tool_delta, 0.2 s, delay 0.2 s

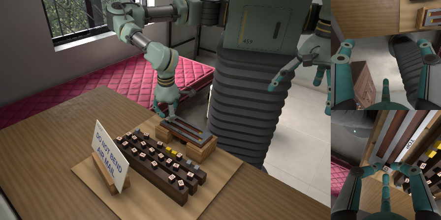R 14 537 722, 6 99 8, -68 10 -73, 24, tips 0 -19 147, 18 10 147, -18 10 147. L 367 314 527, 0 100 0, -95 0 30, 142, tips 0 82 147, 71 -41 147, -71 -41 147. Base. Camera 659, 0 58 82, 100 0 0

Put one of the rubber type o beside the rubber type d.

R540553488508511578501t500500500i500500500m500500500 L500500500
